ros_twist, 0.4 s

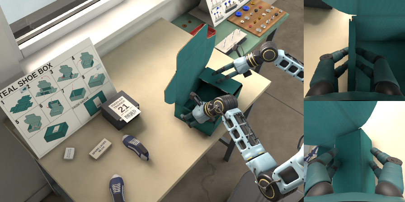R 496 -117 879, 61 44 -66, 1 -84 -55, 73, tips 18 -45 131, 19 45 131, -19 45 131, -19 -45 131. L 510 111 819, 59 4 -80, 1 -100 -4, 6, tips 18 8 129, 19 -14 130, -19 -13 130, -19 9 128. Base. Camera 197 792 1866, 36 -50 -79, -80 -60 1

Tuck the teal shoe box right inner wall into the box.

right_twist: {linear: {x: 0.001, y: 0.001, z: -0.024}, angular: {x: -0.25, y: -0.01, z: 0.00}}
right_gripper: {position: 0.048}
right_thumb: {thumb_x: 0.000, thumb_y: 0.033, thumb_z: 0.000}
right_index: {index_x: 0.000, index_y: -0.034, index_z: 0.001}
right_middle: {middle_x: 0.000, middle_y: -0.028, middle_z: 0.000}
right_ring: {ring_x: 0.000, ring_y: 0.029, ring_z: -0.001}
left_twist: {linear: {x: 0.000, y: 0.000, z: 0.000}, angular: {x: 0.00, y: 0.00, z: 0.00}}
left_gripper: {position: 0.000}
left_thumb: {thumb_x: 0.000, thumb_y: 0.000, thumb_z: 0.000}
left_index: {index_x: 0.000, index_y: 0.000, index_z: 0.000}
left_middle: {middle_x: 0.000, middle_y: 0.000, middle_z: 0.000}
left_ring: {ring_x: 0.000, ring_y: 0.000, ring_z: 0.000}
cmd_vel: {linear: {x: 0.000, y: 0.000}, angular: {z: 0.000}}
